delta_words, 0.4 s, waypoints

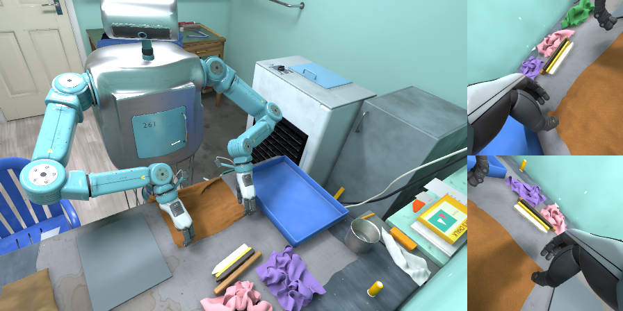R -95 766 504, 1 100 -1, 61 -2 -79, 40, tips 15 19 124, 21 74 125, 4 74 125. L 107 766 635, 1 100 -1, -40 2 91, 40, tips 15 -19 124, 21 -74 125, 4 -74 125. Base. Camera 814, 6 64 77, 100 -9 0

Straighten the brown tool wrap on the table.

R left 3 down 12 away 5 cw 1 close 5t500505499i500499500m500499500 L left 6 down 13 away 12 ccw 2 tipright 1 close 5t500495499i500502501m500502500 B500500500
